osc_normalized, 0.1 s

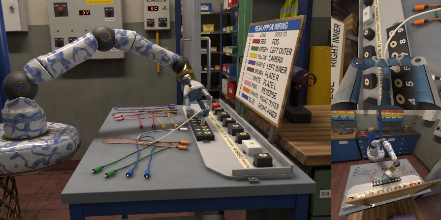R 705 33 924, 30 -67 -68, -56 45 -69, 3, tips 0 -5 133, 12 6 133, -8 5 133. Base. Camera 513 -1077 1203, 4 97 -22, 100 -4 -3

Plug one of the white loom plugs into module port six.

[-0.013, 0.027, 0.004, 0.082, 0.035, 0.000, 1.00, 0.000, 0.000, 0.000, 0.000, 0.000, 0.000, 0.000, 0.000, 0.000, 0.000, 0.000, 0.000]
